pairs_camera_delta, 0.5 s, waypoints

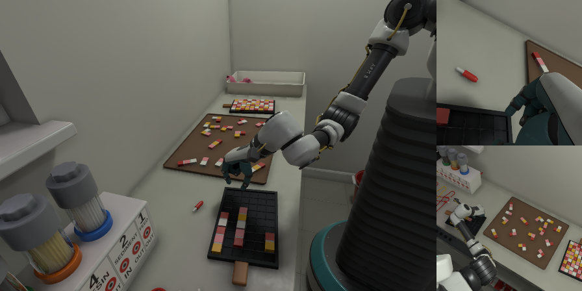R 51 109 672, -1 87 49, -82 -28 50, 20, tips 15 22 124, 15 71 126, 6 43 74, -10 40 66, -21 39 60. Base. Camera 526, -7 -84 -53

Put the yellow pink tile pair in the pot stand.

position x=-83 y=-85 z=+152 rotation rx=-1.8 ry=+21.5 rz=+18.7 grip=-1 thumb thumb_x=+0 thumb_y=+0 thumb_z=+0 index index_x=+0 index_y=+0 index_z=+0 middle middle_x=+0 middle_y=+0 middle_z=+0 ring ring_x=+0 ring_y=+0 ring_z=+0 little little_x=+0 little_y=+0 little_z=+0 | base forward=+0 left=+0 turn_left=+0.0
